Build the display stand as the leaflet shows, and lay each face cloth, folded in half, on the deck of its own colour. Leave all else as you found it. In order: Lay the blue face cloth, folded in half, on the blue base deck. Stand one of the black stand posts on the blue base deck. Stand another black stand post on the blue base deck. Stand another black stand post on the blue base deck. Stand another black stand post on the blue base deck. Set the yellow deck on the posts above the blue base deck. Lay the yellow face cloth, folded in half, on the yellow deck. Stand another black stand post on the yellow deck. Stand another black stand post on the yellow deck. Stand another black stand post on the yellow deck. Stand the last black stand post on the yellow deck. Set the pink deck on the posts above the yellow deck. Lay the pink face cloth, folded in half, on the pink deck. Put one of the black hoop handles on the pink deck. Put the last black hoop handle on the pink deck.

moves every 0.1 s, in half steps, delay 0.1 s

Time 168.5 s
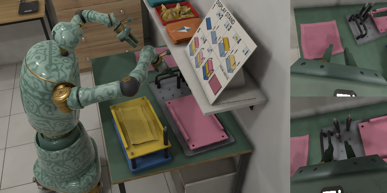C542 R517777601558579521533500406036e463731521 L466766659565575485478500403036e376739714

R502502500
R504506502
R510516503
R517522506
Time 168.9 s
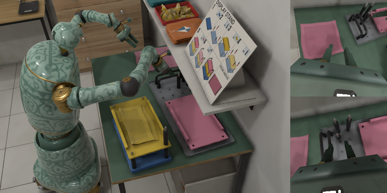C542 R518778602558579521533500406036e463731521 L466766659565575485478500403036e376739714

R519526506
R519526506
R519526506
R519524506
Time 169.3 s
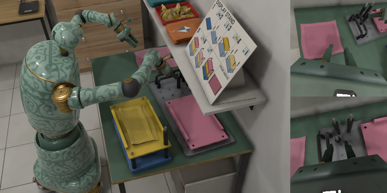C542 R522785603558579521533500406036e463736524 L466766659565575485478500403036e376739714

R519526506
R519526506
R517524506
R515520504
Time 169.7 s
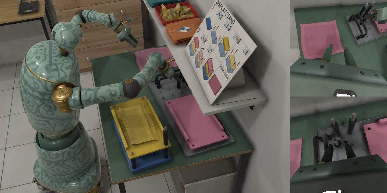C542 R527791605558579521533500406036e463740528 L466766659565575485478500403036e376739714

R513516505
R508514503
R506508501
R504502500
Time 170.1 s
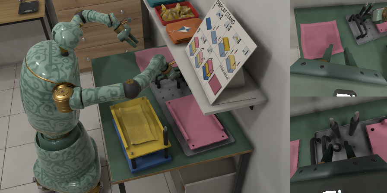C542 R529795606558579521533500406036e463743531 L466766659565575485478500403036e376739714

R500500500
hold
hold
hold
R500498500500500500464
